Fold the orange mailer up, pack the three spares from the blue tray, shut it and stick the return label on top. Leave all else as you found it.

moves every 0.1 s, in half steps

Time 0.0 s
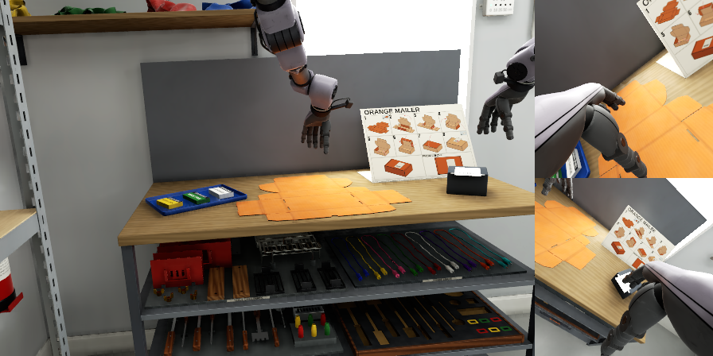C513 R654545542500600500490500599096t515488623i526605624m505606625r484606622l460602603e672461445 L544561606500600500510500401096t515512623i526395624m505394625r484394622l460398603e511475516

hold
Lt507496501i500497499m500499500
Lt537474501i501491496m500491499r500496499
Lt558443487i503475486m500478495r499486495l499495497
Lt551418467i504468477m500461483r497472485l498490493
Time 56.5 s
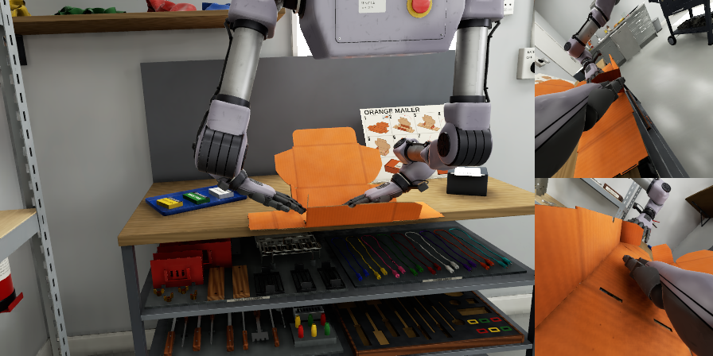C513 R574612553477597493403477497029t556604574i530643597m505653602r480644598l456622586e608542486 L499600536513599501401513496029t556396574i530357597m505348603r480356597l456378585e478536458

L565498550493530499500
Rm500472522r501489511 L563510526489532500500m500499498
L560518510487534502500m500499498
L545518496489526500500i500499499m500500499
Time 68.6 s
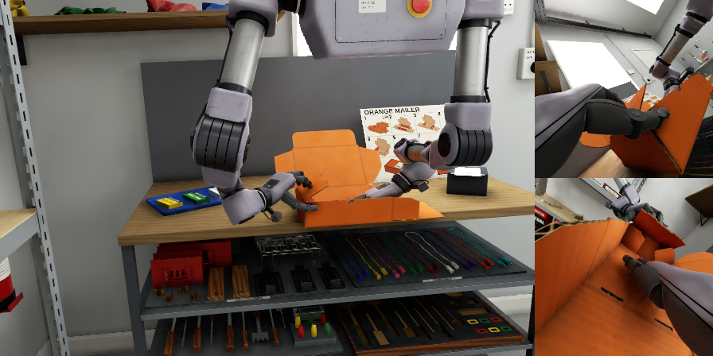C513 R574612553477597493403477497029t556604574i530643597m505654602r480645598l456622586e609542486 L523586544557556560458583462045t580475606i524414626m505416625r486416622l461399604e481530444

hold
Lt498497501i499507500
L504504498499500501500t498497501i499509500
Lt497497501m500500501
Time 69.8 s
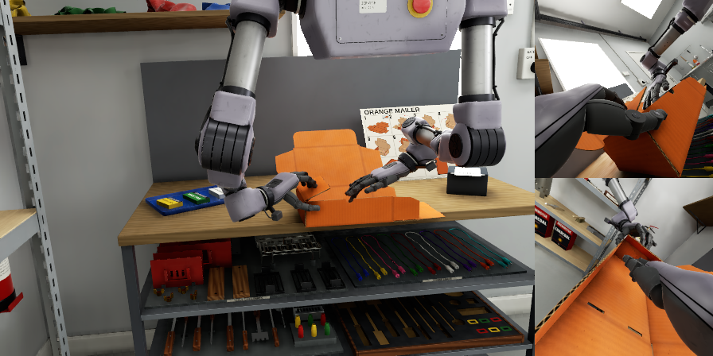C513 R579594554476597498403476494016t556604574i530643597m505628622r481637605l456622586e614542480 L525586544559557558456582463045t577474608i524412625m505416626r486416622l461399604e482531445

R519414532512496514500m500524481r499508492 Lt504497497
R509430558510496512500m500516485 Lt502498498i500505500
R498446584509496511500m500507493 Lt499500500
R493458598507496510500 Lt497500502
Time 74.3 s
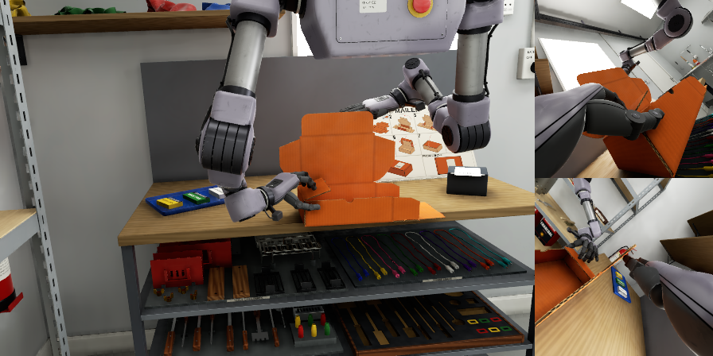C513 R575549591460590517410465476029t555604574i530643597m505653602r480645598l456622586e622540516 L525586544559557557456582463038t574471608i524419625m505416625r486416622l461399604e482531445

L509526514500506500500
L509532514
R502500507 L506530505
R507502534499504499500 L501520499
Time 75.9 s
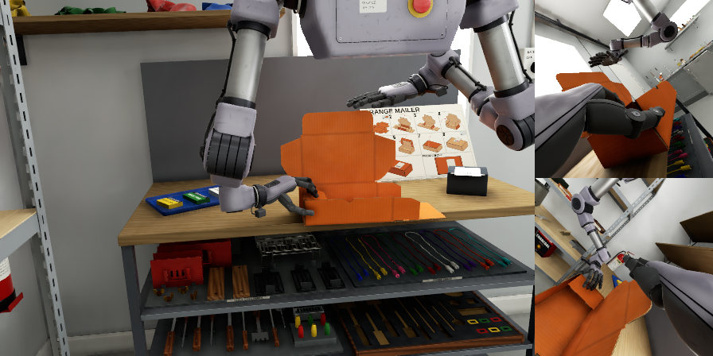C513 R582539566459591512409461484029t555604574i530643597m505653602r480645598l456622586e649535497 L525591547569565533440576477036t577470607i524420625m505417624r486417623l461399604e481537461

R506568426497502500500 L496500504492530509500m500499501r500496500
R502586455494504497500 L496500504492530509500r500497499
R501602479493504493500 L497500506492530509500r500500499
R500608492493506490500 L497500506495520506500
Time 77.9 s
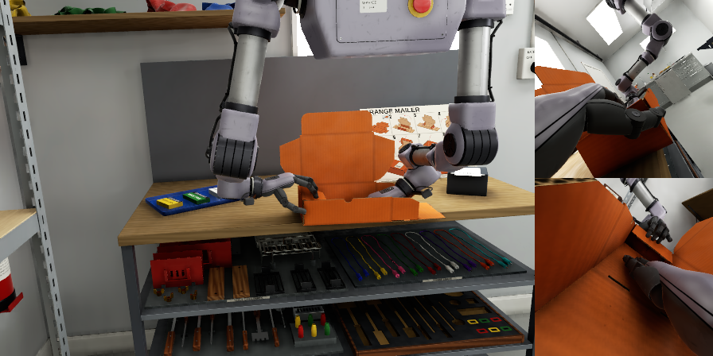C513 R575615554474596496404473497035t555604574i531648591m505660593r479650590l455624582e611543487 L525591548570571510430571488038t577470607i524420625m505416625r486415622l461399604e482540472

Ri499492510m500491512r501492510 L500504506500508511500
Ri499492510m500490512r501490512 L500506511499516524500
Ri499492509m500490512r501490512l501497503 L502510513497514533500
Ri499492509m500489512r501489512l501497504 L500512511498508537500t499499500
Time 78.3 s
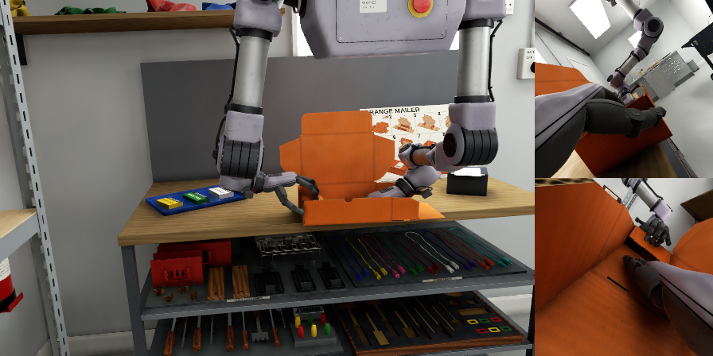C513 R575615554473596496404472497033t555604574i531646593m505658596r479648593l456622584e612543487 L525593549560580504420560494038t578471607i524419625m505416625r486415622l461399604e487541475

Ri499492509m500489512r501491510 L502512507498504537500
Rm500488513r501490511 L503512503498502537500t498499501
Ri499492509m500488512l501498503 L503510500498502540500t499500501
Ri499491509m500487513 L500506500498500540500
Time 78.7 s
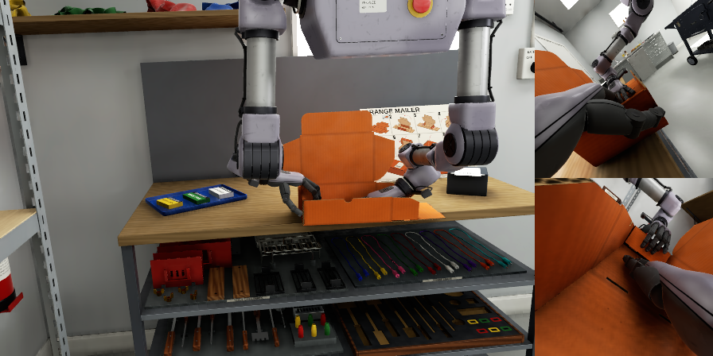C513 R575614554472596496404472497032t555604574i531645594m505657597r480647594l456622585e612543487 L524595550540592502408540495037t577470607i524419625m505416625r486415622l461399604e498543475

Ri499491509r501490511 L497504500500500538500
Ri499491509m500484515r501490511 L493504499498500537500
Ri499491509m500484516r501489512 L490502499498500534500t501499499
Rm500483516l500499501 L484502499498500531500
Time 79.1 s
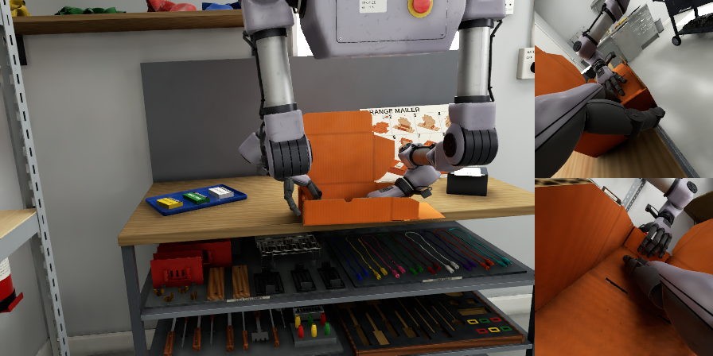C513 R574614554472596496404472497030t555604574i530644596m505655598r480646595l456621587e612543487 L522596550511599501401511495037t576470608i524420625m505416625r486415622l461399604e512542476

Ri499491510m500482517r501488513 L479500499499500521500
Ri499490510 L477496498499500513500
Rm500482517 L474494498499500510500m500501501
Rm500482517r501489512l500501500 L477494498499500510500m500504501r500503500
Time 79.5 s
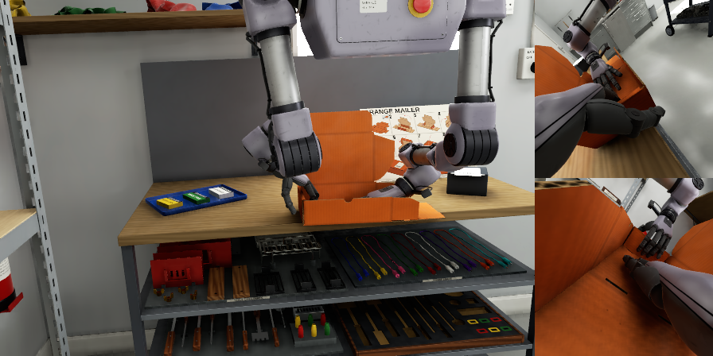C513 R574614554471596496404471497030t555604574i530644596m505655599r480646596l456621587e612543487 L519596550501600500400501495041t577469607i524414625m505412625r486413622l461399604e516541477

Rm500482518r501489511 L480496498500500508500m500509500r501507499
Ri499490510 Lm500515498r501511499
Rm500484516l500500499 Lr501514499
Rm500482517r501488512 Lr501515499
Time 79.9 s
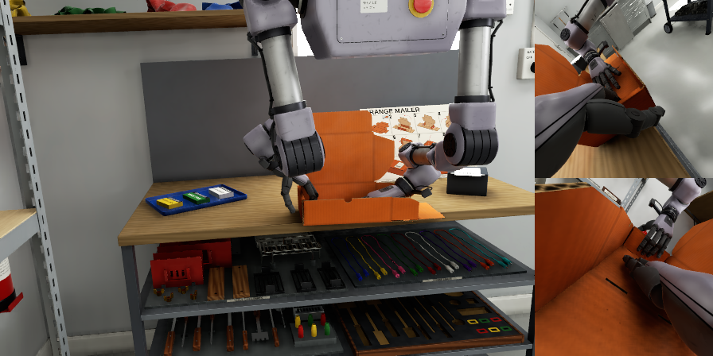C513 R575614554472596496404472497030t555604574i530644596m505656599r480646596l456622586e611543487 L518595550497600500400497495042t577469607i524412625m505411626r486412622l461399604e517541477

Ri499490511m500482518r502487513 Lr501515499
Rm500481518 Lr501515498
Rm500480519r502486513 Lr501515498
R508526494i499490510 L480500498r501515498
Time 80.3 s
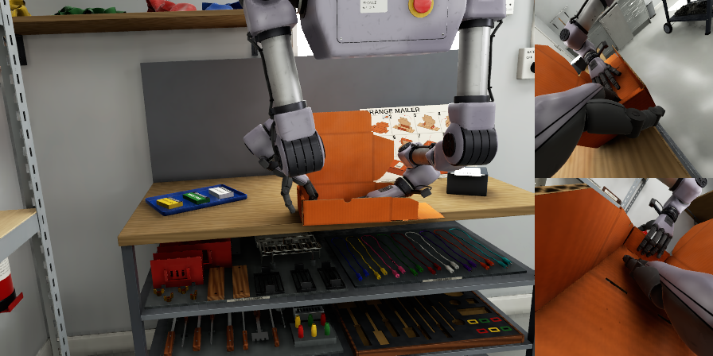C513 R574614554472596496404472497031t555604574i530644596m505656599r480646596l456622585e611543487 L518595550497600500400497495041t577469607i524413625m505413626r486414622l461399604e517541477

R508528494i499491509r502485514 L477500498
L474496498
R511528494i499490510 L474490498
Ri499489511m500479519r502484515 L477484498
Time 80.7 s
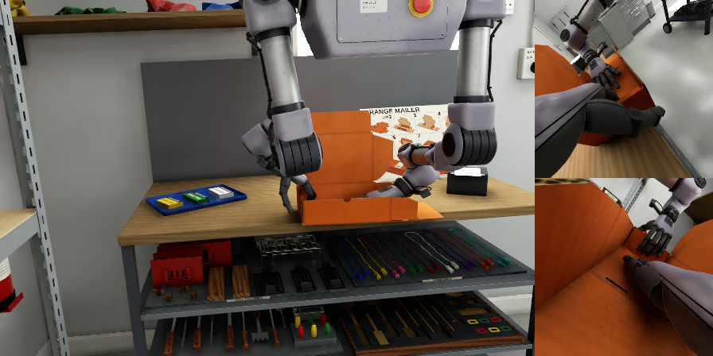C513 R574614554471596496404471496031t555604574i530644596m505656599r480646596l456622585e611543487 L517595550497600500400497496039t577469607i524415625m505414626r486415622l461399604e516542477

Rm500479520 L483482498r501514498
Rm500478520
Ri499489511r502483515 L489494500r501512498
Ri499488511r502483516 Lr501511499
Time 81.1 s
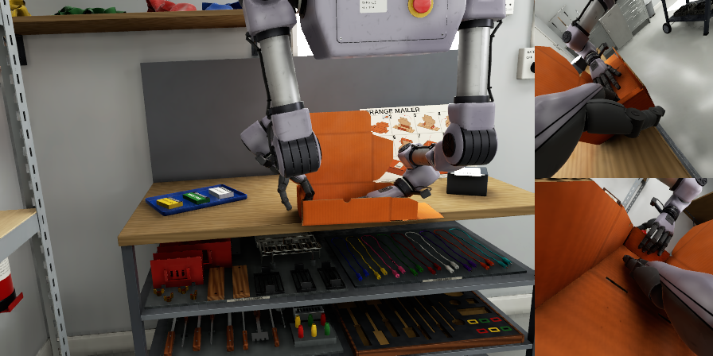C513 R574614554471596496404471496031t555604574i530644596m505656599r480646596l456622585e611543487 L516593550496600499400496496037t577469607i524417625m505416626r486417622l461399604e515542477

Rm500477520 Lr501510499
Rm500477520r502483516 Lr501509499
Rm500476520 Lr501508499
Ri499489511m500476520 L489498500r501507499
Rm500475520 L489508500r501506499
Rm500475521 L490520502r500506499
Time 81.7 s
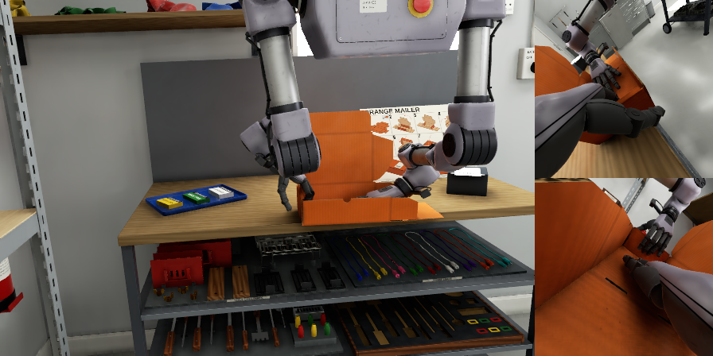C513 R574614554470595496405470496029t555604574i530643597m505654601r480645597l456622585e611543487 L516594550497600500400497496037t577469607i524417625m505417625r486417621l461399604e515542477

L489528500r500505499
Rr502483515 L487530499r500504500
Rm500475521 L487528496r500503500
L487526496r500502501l500498499
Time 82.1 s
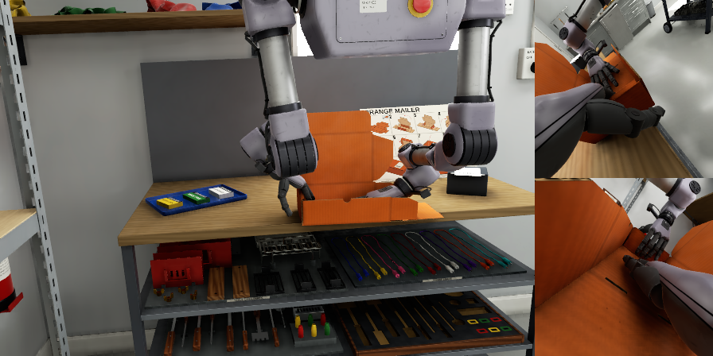C513 R574614554470595497405470496029t555604574i530643597m505654601r480645597l456622585e611543487 L516598551498600500400498496037t577469607i524417625m505417625r486416621l460399603e514542477

Rm500474521r502483516 L487526496r500502502l499497498
L486526495r500501502
Rm500474522 L486522495
Ri499490510r502483515 Ll500502501
Rm500473522 Lr500500498l501503502
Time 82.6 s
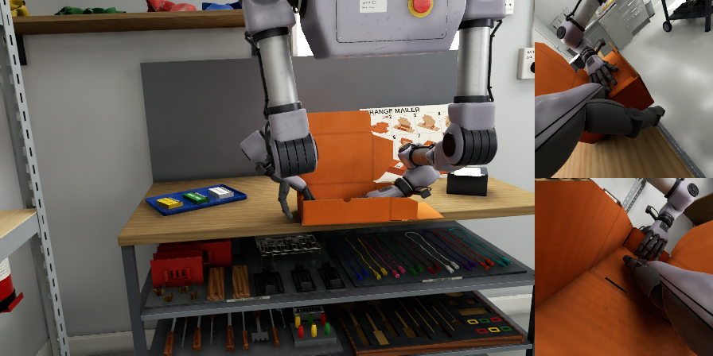C513 R574614554470595497405470496029t555604574i530643597m505654601r480645597l456622585e611543487 L516599551498600502400498496036t577469607i524417625m505417625r486416623l460397602e514542477

Rr502484515 Lr500499498
Rr502483515 Lr500497497l501503502
Rm500472522 Lr500498498l501504502
Lr500500501
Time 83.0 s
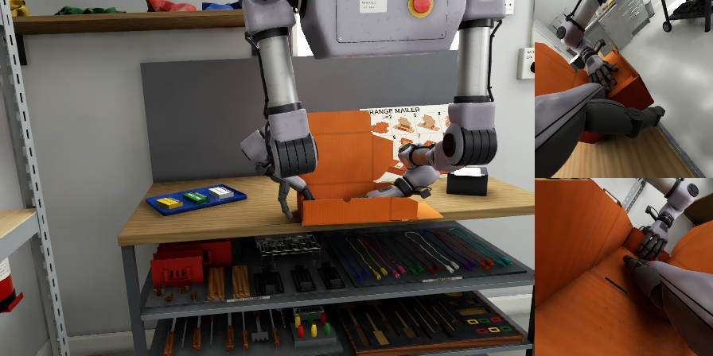C513 R574614554470595497405470496029t555604574i530643597m505654601r480645597l456622585e611543487 L516599551498600502400498496037t577469607i524417625m505417625r486414620l460398603e514542477

L484510493l501504502
Rm500472522 L484502493r500502501l500502501
L484496493r500501500l501504502
Ri499491509 L483490495r500501500l501505503
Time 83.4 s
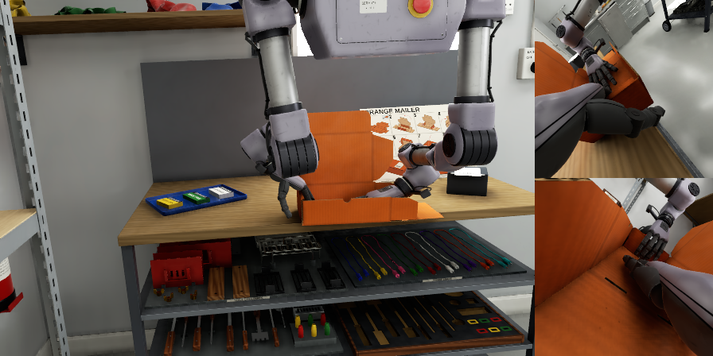C513 R574614554470595497405470496029t555604574i530643598m505654601r480644598l456622585e611543487 L516598551496600501400496496037t577469607i524416625m505416625r486415621l461400604e514542477

L482486496r500502500
L482486496l501505503
Ri499491508 L480486498r500503500l501503502
Rm500471522 L483488498l500502501
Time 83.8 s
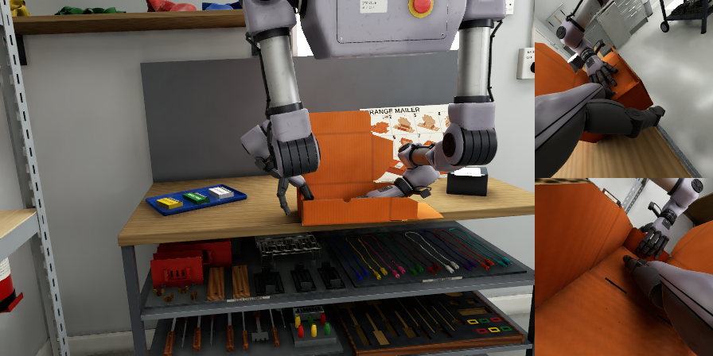C513 R574614554470595497405470496029t555604574i530642598m505654601r480645598l456622585e611543487 L515596550495600499400495497038t577469607i524416625m505416626r486415622l461401605e515542477

Rr502483514 L482490499l500499500
L484494499r500504500l499497498
Ri499491509m500471522 Ll499496498
Lr501506500l499496497
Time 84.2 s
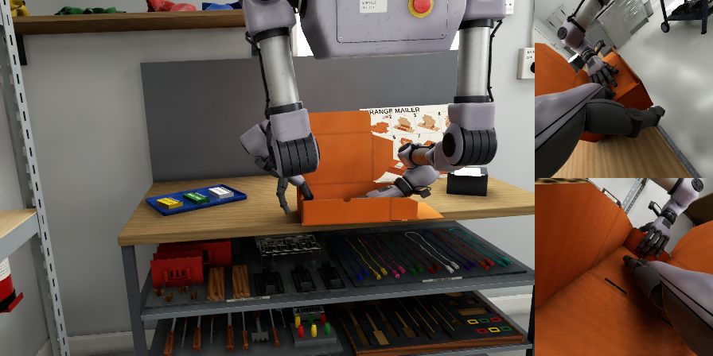C513 R574614554470595497405470496029t555604574i530642598m505654601r480644598l456622585e611543487 L515596550495600499400495496039t577469607i524415625m505415626r486414622l460397603e514542477

R515530492 Ll499495497
Ri499492508 Lr501508499l499497498
Rm500472522 Lr501509499l500499499
L486502500r501510498l501503502
